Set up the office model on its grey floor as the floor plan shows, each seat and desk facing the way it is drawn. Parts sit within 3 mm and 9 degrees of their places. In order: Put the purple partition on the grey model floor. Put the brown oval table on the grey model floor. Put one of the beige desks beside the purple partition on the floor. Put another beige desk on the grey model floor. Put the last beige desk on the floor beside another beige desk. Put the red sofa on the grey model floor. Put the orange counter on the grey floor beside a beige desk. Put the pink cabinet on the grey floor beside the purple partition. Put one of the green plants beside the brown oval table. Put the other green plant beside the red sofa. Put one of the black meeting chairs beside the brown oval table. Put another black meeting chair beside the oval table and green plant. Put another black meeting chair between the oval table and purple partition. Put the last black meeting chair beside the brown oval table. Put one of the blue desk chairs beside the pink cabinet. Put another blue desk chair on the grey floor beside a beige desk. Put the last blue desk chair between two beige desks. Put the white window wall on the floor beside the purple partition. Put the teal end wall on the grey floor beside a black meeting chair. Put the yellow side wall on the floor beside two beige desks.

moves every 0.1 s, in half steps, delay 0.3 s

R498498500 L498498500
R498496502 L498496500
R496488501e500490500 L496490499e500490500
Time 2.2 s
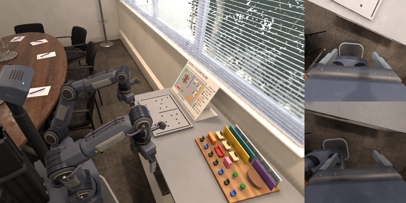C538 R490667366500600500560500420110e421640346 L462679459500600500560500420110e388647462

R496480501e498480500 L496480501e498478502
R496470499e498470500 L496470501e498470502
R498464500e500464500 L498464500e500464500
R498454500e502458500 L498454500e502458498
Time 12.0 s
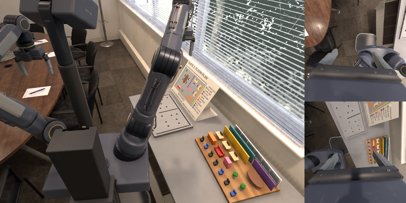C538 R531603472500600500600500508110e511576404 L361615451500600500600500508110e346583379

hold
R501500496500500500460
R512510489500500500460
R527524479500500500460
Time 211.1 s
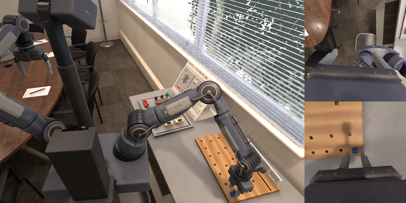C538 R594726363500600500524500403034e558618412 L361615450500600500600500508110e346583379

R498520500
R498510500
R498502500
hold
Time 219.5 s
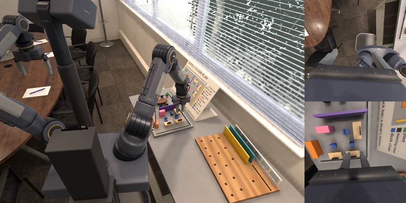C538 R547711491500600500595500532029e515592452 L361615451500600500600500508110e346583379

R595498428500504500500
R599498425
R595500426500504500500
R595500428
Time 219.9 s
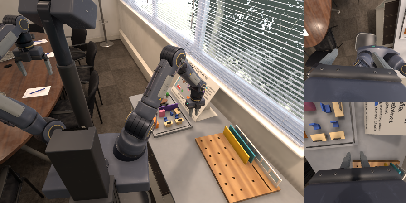C538 R569710476500600500595500530029e526594445 L361615451500600500600500508110e346583379

R597498426500504498500
R595498428
R595500428500502500500
R597498426500504500500
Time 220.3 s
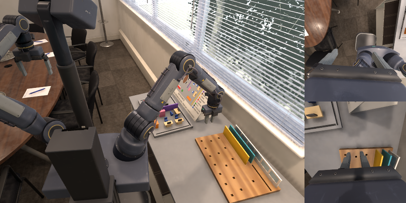C538 R590710460500600500596500528029e536600441 L361615451500600500600500508110e346583379

R597498428
R597498426500504498500
R595500428
R592500430500502498500
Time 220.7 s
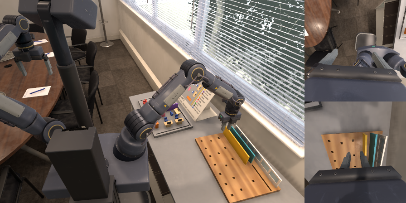C538 R611710445499600500597501525029e548610435 L361615451500600500600500508110e346583379

R583506439
R570512447
R541518469
R516520488
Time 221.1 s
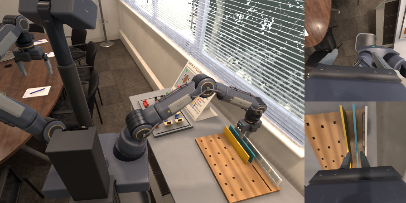C538 R632710429500600500597500524029e560627427 L361615451500600500600500508110e346583379

R502512498
hold
hold
hold
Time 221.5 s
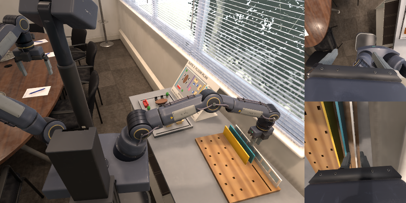C538 R639715424500600500597500524029e564636423 L361615450500600500600500508110e346583379

hold
hold
R498496502
hold
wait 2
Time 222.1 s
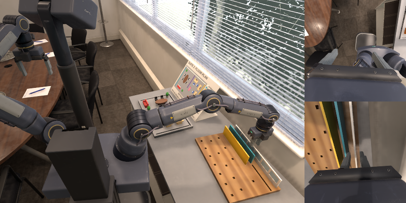C538 R639715424500600500597500524029e564636423 L361615451500600500600500508110e346583379

hold
hold
hold
R498498500500500500490
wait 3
R498506498
R498518498
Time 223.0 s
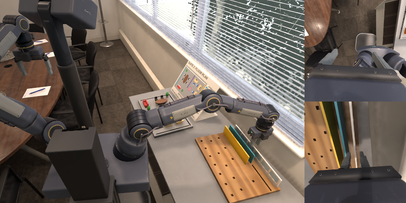C538 R639715424500600500597500524021e563636423 L361615451500600500600500508110e346583379

R498528500
R498536500
R498536500
R498526500
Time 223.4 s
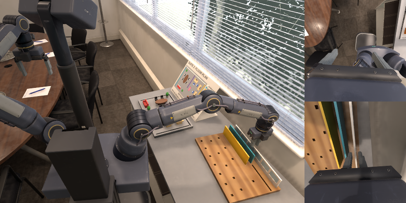C538 R639717424500600500597500524019e564637423 L361615451500600500600500509110e346583379

R498512500
hold
hold
hold
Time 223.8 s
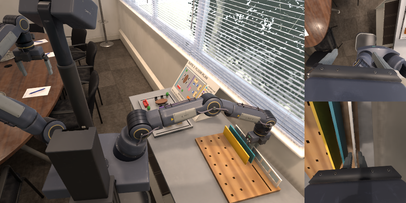C538 R639724424500600500597500524019e565641423 L361615451500600500600500508110e346583379

R498498500500500500481
hold
hold
hold
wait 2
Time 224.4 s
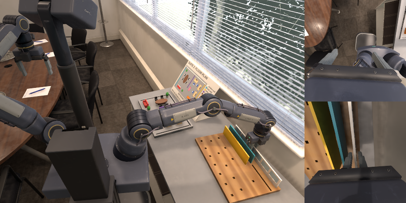C538 R639725424500600500597500524008e565641423 L361615451500600500600500508110e346583379

hold
R498496500
R498486500
R500472498
R498448498
R498420498e491462505
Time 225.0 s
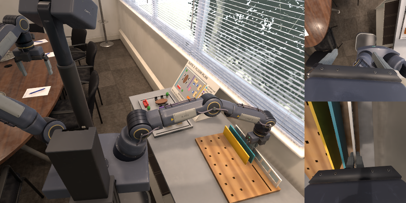C538 R639724424500600500597500524006e565641423 L361615451500600500600500508110e346583379

R489400505
R472400512
R447420521
R419458533
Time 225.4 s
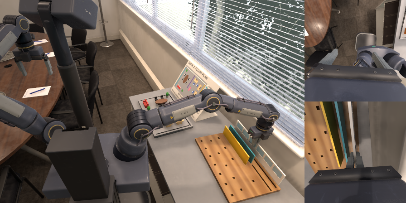C538 R639712424500600500597500524006e563635423 L361615450500600500600500509110e346583379

R401488543
R394498550
R390498556500498502500
R393498562500496502500
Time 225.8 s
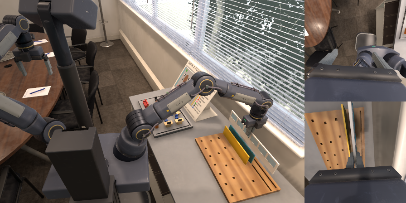C538 R623699431501600500597499524006e550610430 L361615451500600500600500509110e346583379

R396498571
R401498577500498502500
R408498582500496502500
R415498587e459478523
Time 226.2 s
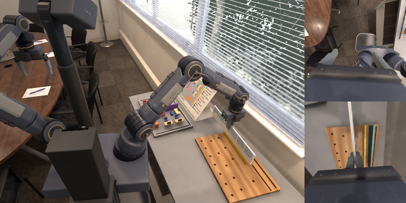C538 R600699445501600500597499525006e536596433 L361615451500600500600500508110e346583379

R420498596500498500500
R427498603500498500500
R435498604500496500500
R439498605
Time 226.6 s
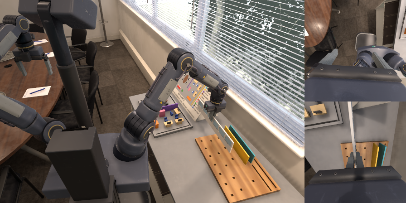C538 R581699465500600500596500527006e527591437 L361615451500600500600500508110e346583379

R441498609502496500500
R443498605
R439498611
R439498611500498500500
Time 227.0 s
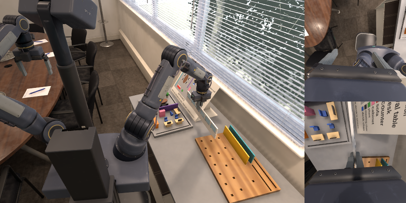C538 R568699488500600500596500530006e522593446 L361615451500600500600500508110e346583379

R441498607500496500500
R441498607
R444506601502498500500e469544562
R452532588
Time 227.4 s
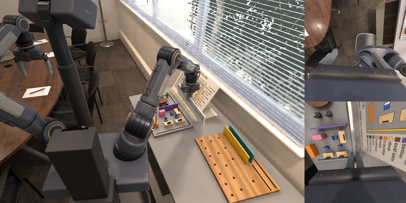C538 R555699512500600499595500531006e517599458 L361615451500600500600500508110e346583379

R465560564
R484578530
R497576506
R503560496
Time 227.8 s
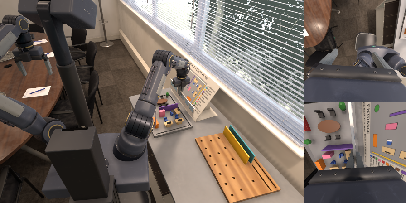C538 R545706532500600499595500532006e512610471 L361615451500600500600500508110e346583379

R503534496
R501514496
hold
hold
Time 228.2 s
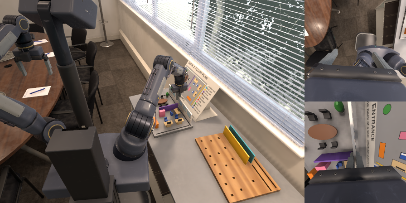C538 R544719533500600500595500532006e513617475 L361615451500600500600500508110e346583379

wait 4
R501498496
hold
hold
hold
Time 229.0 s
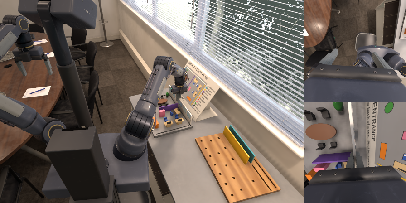C538 R545720533500600500595500532006e513617475 L361615451500600500600500508110e346583379

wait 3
R498500500
R496502499502498500500
R496504497504498501500
R501506496
R503504494
R501502492
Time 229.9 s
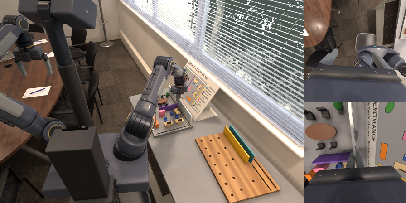C538 R544721532500600501594500533006e514617475 L361615451500600500600500508110e346583379

R501500494
R501504494498500500500
R501510496
R501514496498500500500
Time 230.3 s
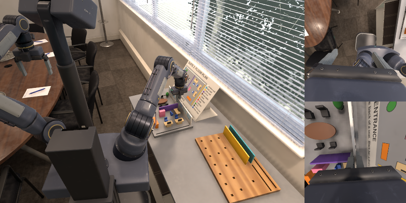C538 R544722532500600502594500533006e514617475 L361615451500600500600500509110e346583379

R500512498498500500500
R500506500
R500502500498500500500
R498500498
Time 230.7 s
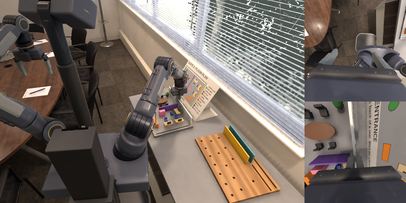C538 R544724532500600501594500533006e514619476 L361615451500600500600500508110e346583379

hold
hold
R500498498500500500512
hold
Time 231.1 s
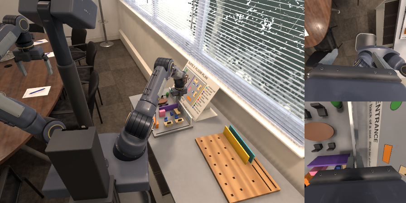C538 R544725532500600500595500533006e514620477 L361615451500600500600500508110e346583379

hold
hold
hold
hold
hold
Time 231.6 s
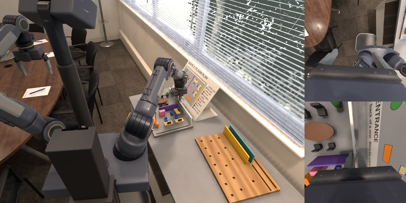C538 R544725532500600500595500533018e514620477 L361615451500600500600500508110e346583379

hold
hold
hold
hold
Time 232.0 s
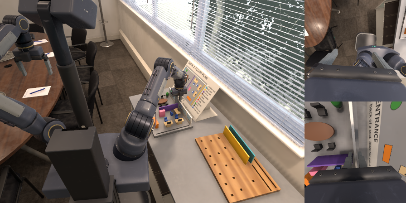C538 R544725532500600500595500533018e514620477 L361615451500600500600500508110e346583379

hold
R498480498
R501460496
R508438483
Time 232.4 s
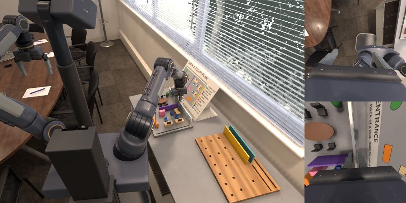C538 R544725532500600500595500533018e514620477 L361615451500600500600500508110e346583379

R521426463
R539446433
R558472403500502500500
R565492392
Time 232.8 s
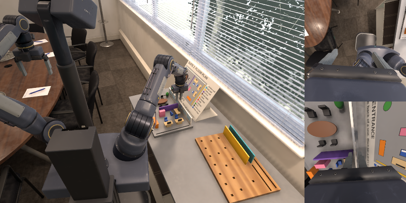C538 R546713529500600500595500533018e514612471 L361615451500600500600500508110e346583379

R565496390500502500500
R565498390500504500500
R569498392500504500500e530482456
R573500393500504500500
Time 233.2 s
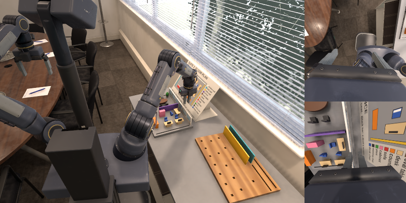C538 R560710506500600500595500531018e521602459 L361615451500600500600500508110e346583379

R579500396
R580498402500504500500
R584498402
R586498405498504500500
